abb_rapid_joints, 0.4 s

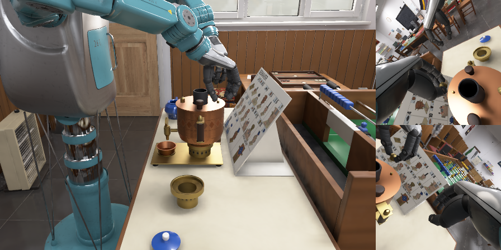R joints 113 61 -122 111 63 -37 46, 530 -261 291, 8 3 -100, 94 34 8, 22, tips 15 28 124, 23 66 125, 6 65 125. L joints 107 10 -116 83 92 -28 19, 525 -74 288, 3 -6 -100, -53 85 -7, 8, tips 16 -35 124, 24 -60 125, 7 -58 125. Torso joints 345. Base. Camera 471 -1015 529, -4 92 -40, 100 4 -1
T_ROB_R: MoveAbsJ [113.2,60.7,-121.6,110.6,62.6,-37.5,45.8], vmax, fine, tool0;
T_ROB_R: g_MoveTo 22.0;
T_ROB_R: Set_thumb [14.8,28.4,124.3];
T_ROB_R: Set_index [23.5,65.6,125.1];
T_ROB_R: Set_middle [6.0,65.1,125.3];
T_ROB_L: MoveAbsJ [107.3,9.6,-116.3,83.2,92.4,-27.9,19.4], vmax, fine, tool0;
T_ROB_L: g_MoveTo 8.3;
T_ROB_L: Set_thumb [15.5,-35.5,123.6];
T_ROB_L: Set_index [23.8,-59.8,125.3];
T_ROB_L: Set_middle [6.6,-57.7,125.1];
Set_torso [345.3];
Set_base [0.0,0.0,0.0];

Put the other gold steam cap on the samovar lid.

T_ROB_R: MoveAbsJ [113.3,60.7,-121.6,110.6,62.7,-37.4,45.7], vmax, fine, tool0;
T_ROB_R: g_MoveTo 22.3;
T_ROB_R: Set_thumb [14.9,28.4,124.3];
T_ROB_R: Set_index [23.4,65.7,125.1];
T_ROB_R: Set_middle [6.0,65.3,125.4];
T_ROB_L: MoveAbsJ [101.2,7.4,-115.8,77.6,91.9,-26.2,14.5], vmax, fine, tool0;
T_ROB_L: g_MoveTo 0.0;
T_ROB_L: Set_thumb [16.4,-44.5,120.7];
T_ROB_L: Set_index [22.9,-54.7,123.3];
T_ROB_L: Set_middle [5.6,-54.8,123.9];
Set_base [0.0,0.1,0.0];
